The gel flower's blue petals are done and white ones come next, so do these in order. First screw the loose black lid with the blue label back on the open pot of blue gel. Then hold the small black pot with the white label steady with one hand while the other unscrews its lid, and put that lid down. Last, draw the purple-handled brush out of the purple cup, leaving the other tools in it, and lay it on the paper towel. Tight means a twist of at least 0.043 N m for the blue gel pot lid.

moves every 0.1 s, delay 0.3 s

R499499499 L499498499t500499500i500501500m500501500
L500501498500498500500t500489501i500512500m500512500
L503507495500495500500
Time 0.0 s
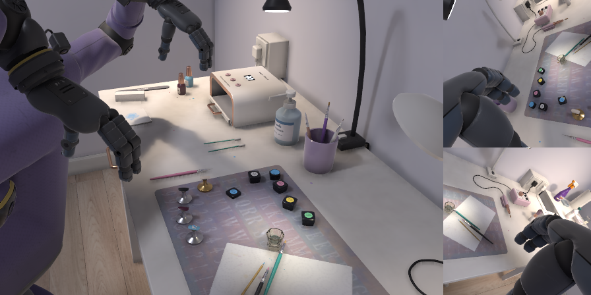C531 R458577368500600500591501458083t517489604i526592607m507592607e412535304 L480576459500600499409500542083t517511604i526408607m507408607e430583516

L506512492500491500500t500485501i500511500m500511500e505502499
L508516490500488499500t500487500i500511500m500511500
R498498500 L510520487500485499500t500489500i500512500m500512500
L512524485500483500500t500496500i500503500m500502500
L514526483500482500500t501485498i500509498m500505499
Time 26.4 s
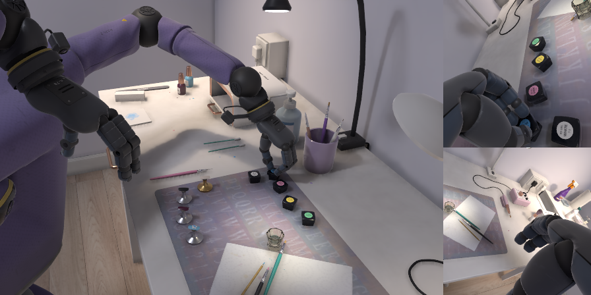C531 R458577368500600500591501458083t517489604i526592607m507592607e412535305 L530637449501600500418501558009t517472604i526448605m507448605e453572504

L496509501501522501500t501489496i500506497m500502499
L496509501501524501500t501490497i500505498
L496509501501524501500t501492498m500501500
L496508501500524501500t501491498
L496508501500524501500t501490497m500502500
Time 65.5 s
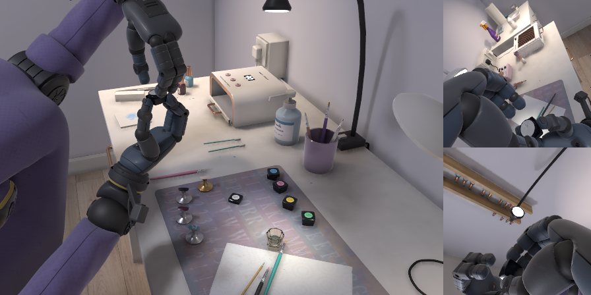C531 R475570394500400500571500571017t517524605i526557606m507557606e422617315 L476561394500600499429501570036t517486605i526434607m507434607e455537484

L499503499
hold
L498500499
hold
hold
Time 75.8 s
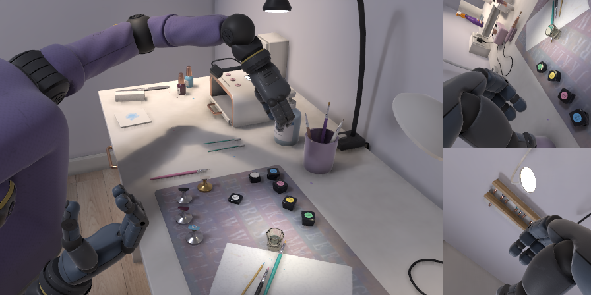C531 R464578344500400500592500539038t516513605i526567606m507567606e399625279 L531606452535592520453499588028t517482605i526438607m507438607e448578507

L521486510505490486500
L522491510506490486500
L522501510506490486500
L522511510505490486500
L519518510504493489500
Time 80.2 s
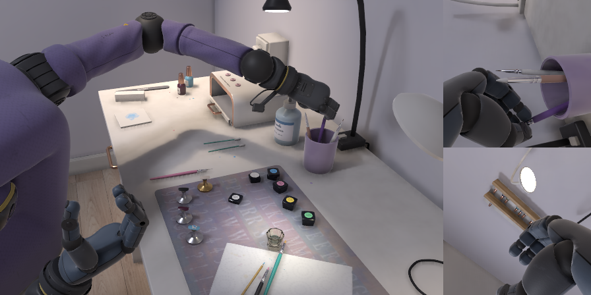C531 R464578344500400500592500539038t516513605i526567606m507567606e399626278 L560612470559563550430511570001t517470606i526454607m507454607e455575503

L499470502
L500466502
L500460503
L499457502
L496466496497499502500
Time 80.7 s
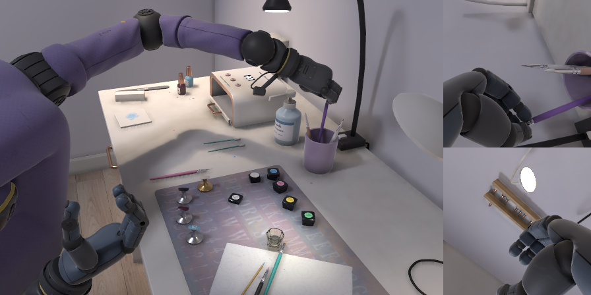C531 R464578344500400500592500539038t516513605i526567606m507567606e399626278 L561601471559563550430511570001t517470606i526454607m507454607e454574503

L494481488493498504500
L491501480489497506500e507495494
L488516474486496508500e507501495
L487524471485495509500
L487525469484495509500
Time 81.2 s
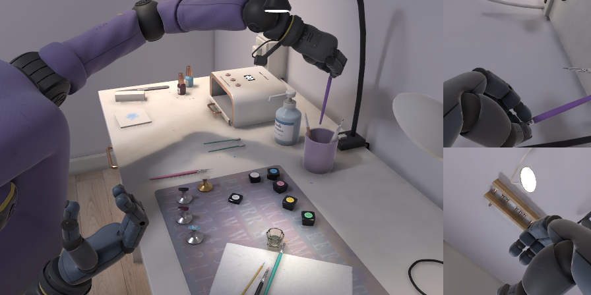C531 R464578344500400500592500539038t516513605i526567606m507567606e399626278 L560586468556569546428513568001t517470606i526454607m507454607e455567501

L487523467484495509500
L487522466485494509500
L488522463485493509500
L489522461485493509500
L489521459486493509500
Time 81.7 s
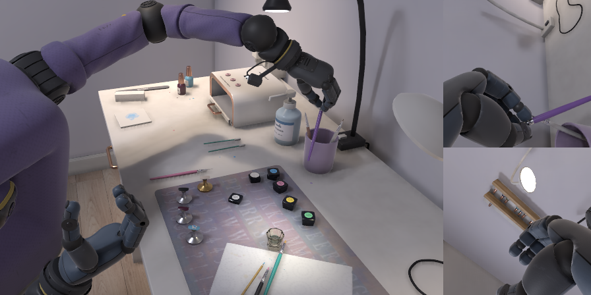C531 R464578345500400500592500539038t516513605i526567606m507567606e399625279 L553600451539588528419518556001t517470606i526454607m507454607e458568499

L489520457487493508500
L490519454487494508500e519499478
L491518453488494508500t501494498i500503499m500501500
L491519452489493508500
L490518452489493508500
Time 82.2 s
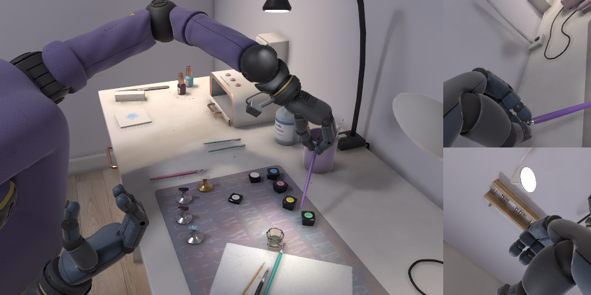C531 R464578344500400500592500539038t516513605i526567606m507567606e399625279 L547612428521597507410517540000t517470606i526454606m507454606e464565491

L490516453488494508500
L491515455488495508500
L493513459488496507500
L494511463489496507500
L494509469491497506500
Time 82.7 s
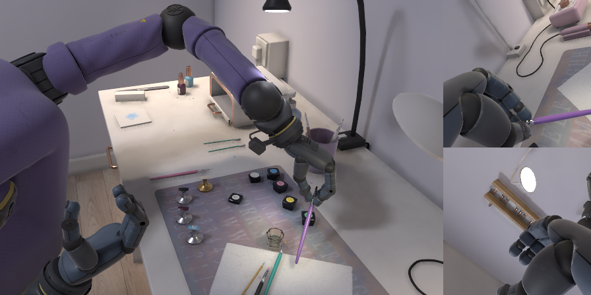C531 R464578344500400500592500539038t516513605i526567606m507567606e399625279 L542623402506599487404509526000t517469605i526454607m507454607e474564477

L495507473492498505500
L496505479494498504500e506502482
L496503484495498503500
L497501491
hold
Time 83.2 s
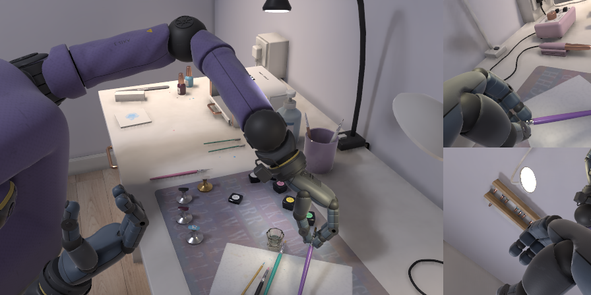C531 R464578344500400500592500539038t516513605i526567606m507567606e399625279 L540629383496595470402502519000t517469605i526454607m507454607e480567465

hold
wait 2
L500499501500497500500
L501500502500494500500
L501502502500492500500
L501503502500491499500
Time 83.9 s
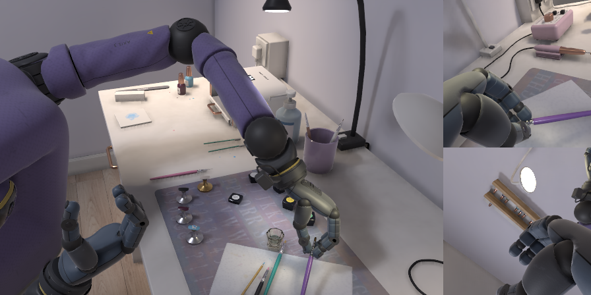C531 R464578344500400500592500539038t516513605i526567606m507567606e398625279 L539630380494594466402500518000t517469605i526454607m507454607e481567462

L501503502500491499500
L501503502500493500500
L501503501502495500500
L500503500503498500500
L498504499504500500500
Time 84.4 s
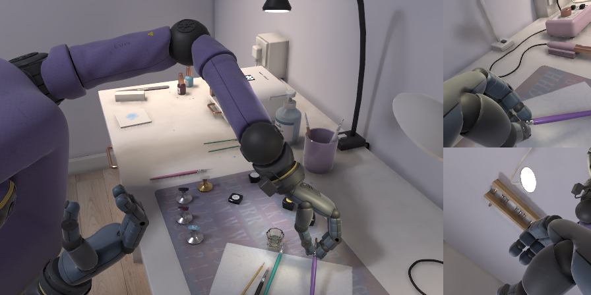C531 R464578344500400500592500539038t516513605i526567606m507567606e399625279 L541632381500594466400501503000t517469605i526454607m507454607e481567461

L498504499504500500500
L499504500504500500500
L499504500504500500500
L499504500504500500500
L499504499504500500500
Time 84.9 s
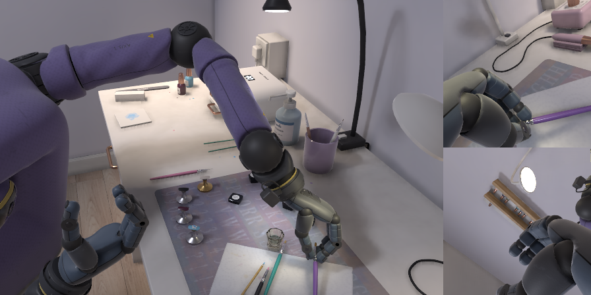C531 R464578344500400500592500539038t516513605i526567606m507567606e399625279 L541635381501596471400501499000t517469605i526454607m507454607e482568457

L499505500503500500500
L498505500502500500500
L498504500
L499504500
L499504500
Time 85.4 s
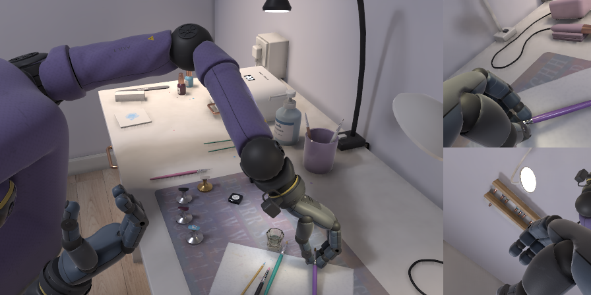C531 R464578344500400500592500539038t516513605i526567606m507567606e399625279 L541638381501597477400500499000t517469605i526453607m507453607e483568454

L498498500
hold
hold
Li500505498m500503499
hold
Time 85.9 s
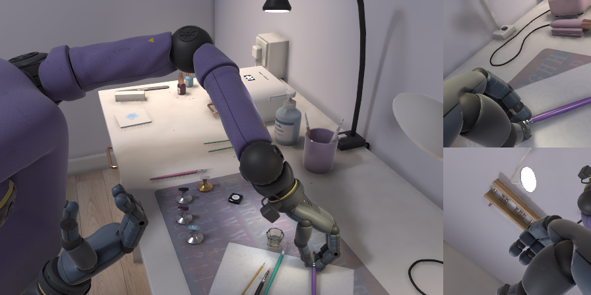C531 R464578344500400500592500539038t516513605i526567606m507567606e398625279 L541640381501598478400500499000t517469605i526454607m507454607e483568453

hold
L500498500t501495499i500504498
L500497500t500499499i500499498m500498499
Lt500506500i500491499m500492499
Lt500510500i500487499m500488500
Li500489500m500489500
hold
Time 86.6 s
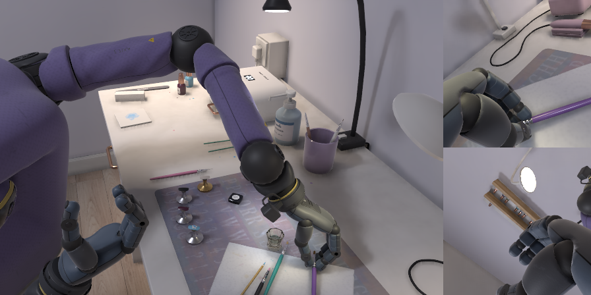C531 R464578344500400500592500539038t516513605i526567606m507567606e399625279 L541639381500598478400500499001t517470605i526453607m507453607e483568454

hold
L498497500
L498494500
L499490501
L499484500
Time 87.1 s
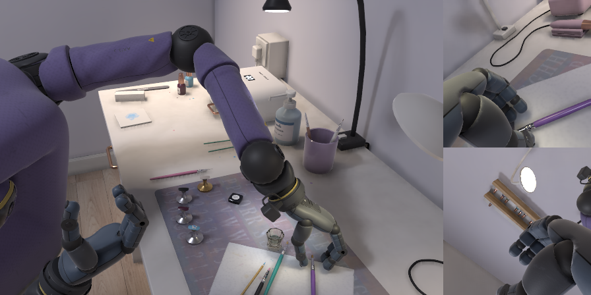C531 R464578344500400500592500539038t516513605i526567606m507567606e399625279 L541639381500598478400500499023t516479605i526440606m507440606e483568453

L498479500
L496474500
L492471501
L484468502
L478467503
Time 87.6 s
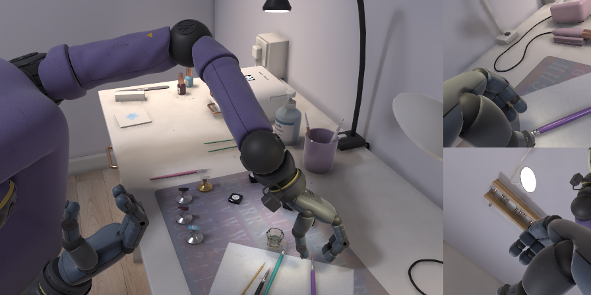C531 R464578344500400500592500539038t516513605i526567606m507567606e399625279 L541633381501598478400500499024t516479605i526440606m507440606e482565455

L476470503
L478474503
L481479502
L484483501
L488487502
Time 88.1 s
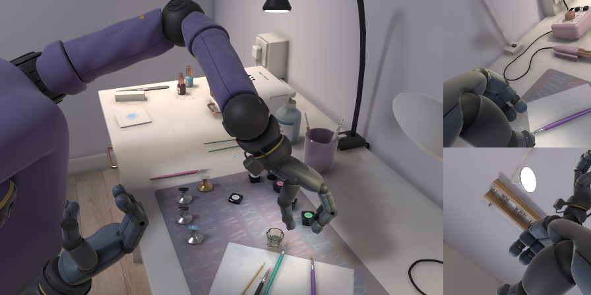C531 R464578344500400500592500539038t516513605i526567606m507567606e399625279 L533617382501597478400500499024t516479605i526440606m507440606e478556460

L492491501
L496495500
L498497500
hold
hold
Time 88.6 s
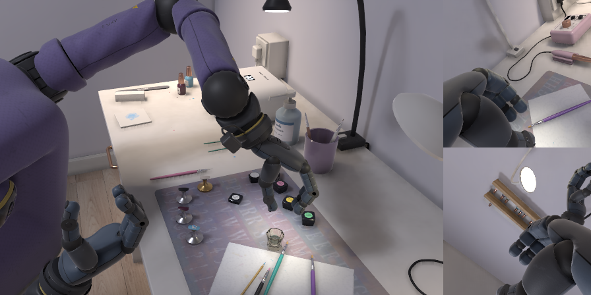C531 R464578344500400500592500539038t516513605i526567606m507567606e399625279 L526609383501597478400500499024t516479605i526440606m507440606e476552464

hold
hold
hold
hold
hold
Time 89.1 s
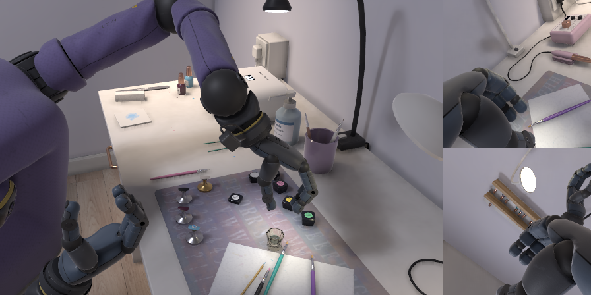C531 R464578344500400500592500539038t516513605i526567606m507567606e399625279 L525609383500597478400500499024t516479605i526440606m507440606e475552464

hold
hold
hold
hold
hold
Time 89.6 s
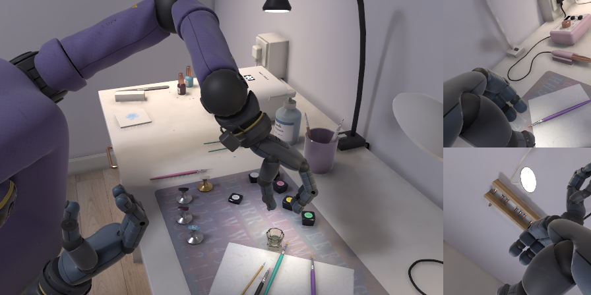C531 R464578344500400500592500539038t516513605i526567606m507567606e399625279 L525609383500597478400500499024t516479605i526440606m507440606e475552464

done
